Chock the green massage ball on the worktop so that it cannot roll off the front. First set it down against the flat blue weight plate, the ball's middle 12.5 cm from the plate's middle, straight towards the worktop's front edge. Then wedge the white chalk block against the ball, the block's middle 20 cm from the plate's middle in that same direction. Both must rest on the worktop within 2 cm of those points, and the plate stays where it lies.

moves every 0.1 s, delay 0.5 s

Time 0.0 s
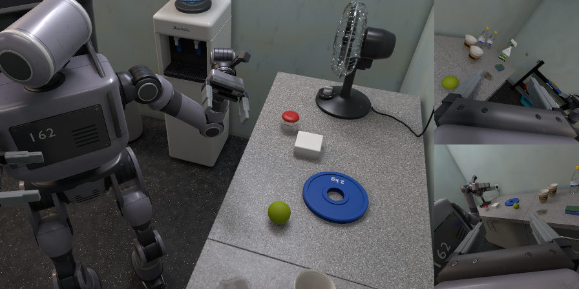C542 R404651393596515524523512403094e312703380 L507647438503518402410457489094e495707506

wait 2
L501500498501500501500
L501501496503501501500
L502502493505501502500e507489509
L503503490506501503500e509485513
L504504487508501504500e512481514
L505506485510501506500e515476514
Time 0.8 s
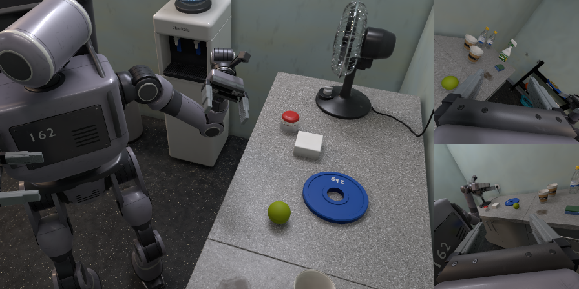C542 R404651393596515524523513403094e312703380 L507647438503518402410457489094e495707506

L505508482512500506500e516471514
L506512480513499507500e516466514
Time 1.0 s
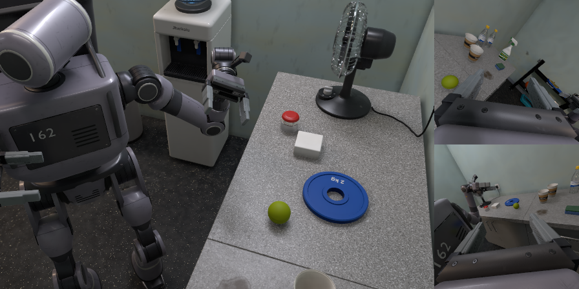C542 R404651393596515524523513403094e312703380 L508647437502521402411456489094e496706507

L507516478515499507500e517462513
L508521477517498507500e517458510
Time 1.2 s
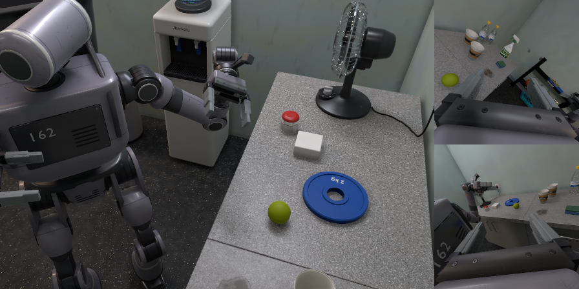C542 R404651393596515524523513403094e312703380 L508648435501525403412455487094e498703509

L509525477518496507500e516454507
L511529479519494506500e515452503
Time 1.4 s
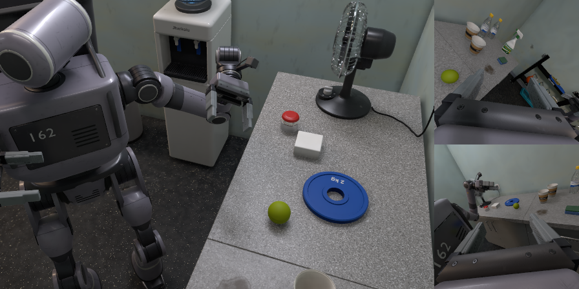C542 R404651393596515524523513403094e312703380 L510649432499533406414452484094e501698512

L513533481520492505500e514451497
L514536483520491504500e512450492
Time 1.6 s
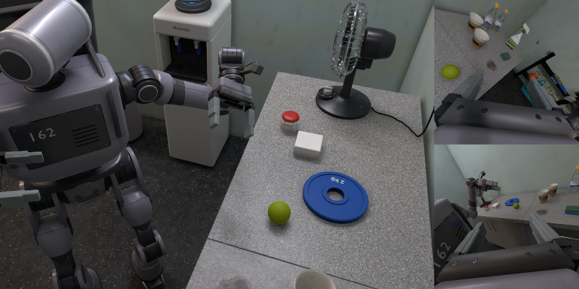C542 R404651393596515524523513403094e312703380 L511652427498543410417450478094e504691515

L516538487519490503500e509451488
L517538491519489502500
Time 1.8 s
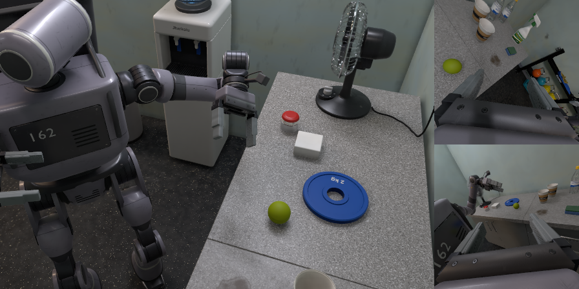C542 R404651393596515524523513403094e312703380 L513657422497554416420449470094e508682518

L519537495518488500500
L520536497517488498500
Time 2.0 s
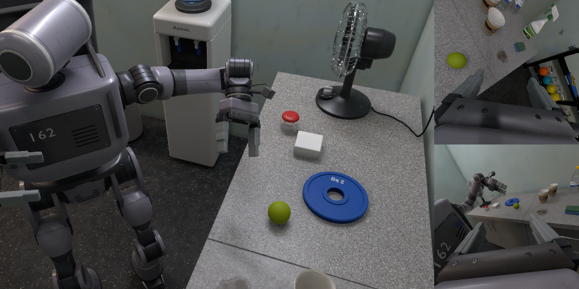C542 R404651393596515524522512403094e312703380 L515663418499566425423451458094e511672518

L521532500515489496500e500461477
L520527503514490495500
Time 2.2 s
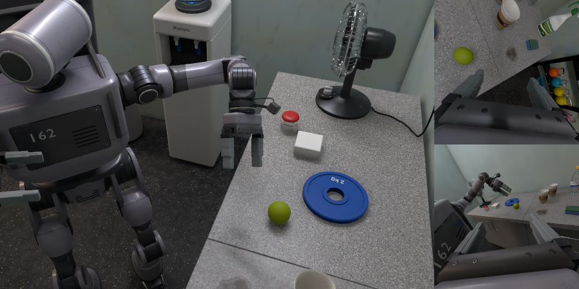C542 R404651393596515524523512403094e312703379 L519671415502576435428456446094e514661517

L520522504512491495500
L518520504510493495500e497477477
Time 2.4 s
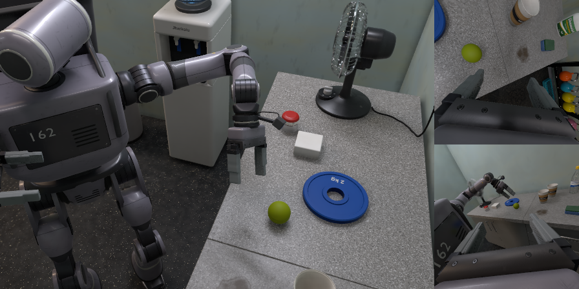C542 R404651393596515524523513403094e312703380 L522677413505583444432461437094e516651514

L516516504508494495500e496479480
L514511504507495495500e496483483
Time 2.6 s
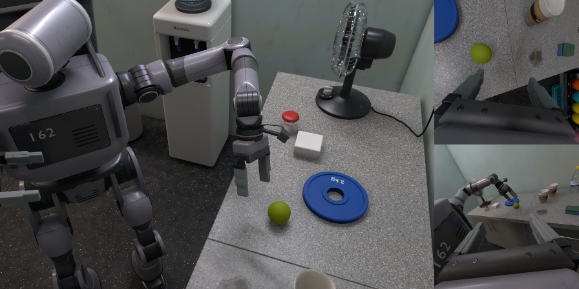C542 R404651393596515524522513403094e312703380 L526685413511589456438471427094e516642509

L511508503505496496500e497489487
L507505502503497497500
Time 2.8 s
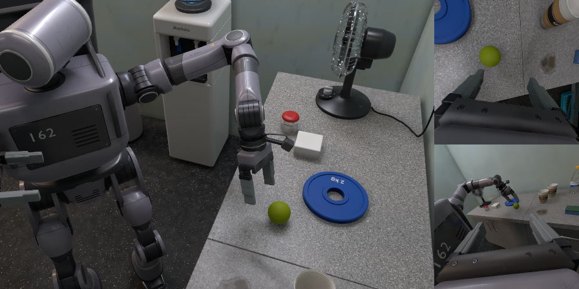C542 R404651393596515524522512403094e312703380 L532692414518593469444484419094e516634504

L503502501
hold
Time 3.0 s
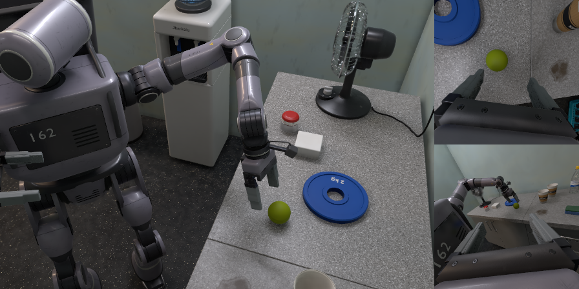C542 R404651393596515524522513403094e312703380 L536696415523594476448492415094e516630499

hold
L500500500
